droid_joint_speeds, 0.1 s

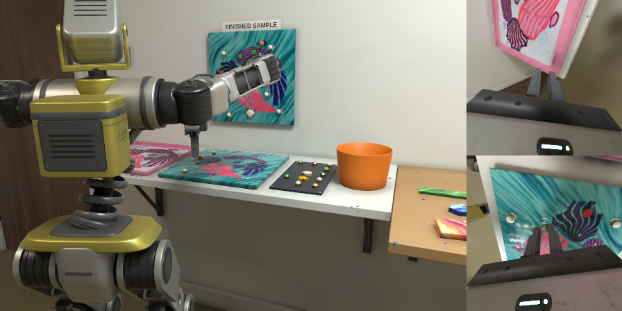R joints 105 38 -112 105 -82 75 -27, 430 -150 68, 0 0 -100, 100 1 0, 16. L joints 117 80 -117 126 -104 56 -59, 445 282 131, 54 -20 -82, -77 28 -57, 14. Torso joints 339. Base. Camera -869 -394 416, 96 8 -27, 8 -100 -2

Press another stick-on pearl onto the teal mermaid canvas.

[-0.04, -0.02, -0.02, -0.01, -0.04, -0.03, 0.02, 1.00, 0.00, 0.01, 0.00, -0.01, 0.00, -0.01, -0.01, 0.87, 0.000, 0.000, 0.000, 0.00]
